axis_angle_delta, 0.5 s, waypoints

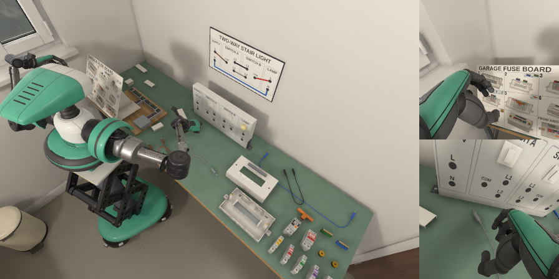R 454 -342 63, 14 20 -97, 81 -58 -1, 30, tips 16 16 107, 16 79 107, 6 44 74, -10 41 66, -21 39 60. L 289 405 344, 34 -39 -86, -92 -34 -20, 35, tips 15 -21 124, 24 -72 126, 6 -71 126, -10 -40 66, -21 -39 59. Base. Camera -281 -825 1146, 53 26 -80, 47 -89 2

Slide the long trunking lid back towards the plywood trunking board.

right position: 8.5 11.6 -2.6; rotation: 0.02 -0.08 -1.00 2.8; gripper: 3.0; thumb: 0.0 0.0 0.0; index: 0.0 0.0 0.0; middle: 0.0 0.0 -0.1; ring: 0.0 0.0 0.0; little: 0.0 0.0 0.0
left position: 0.0 0.0 0.0; thumb: 0.0 0.0 0.0; middle: 0.0 0.0 0.0; ring: 0.0 0.0 0.0; little: 0.0 0.0 0.0
base: 0.0 0.0 0.0
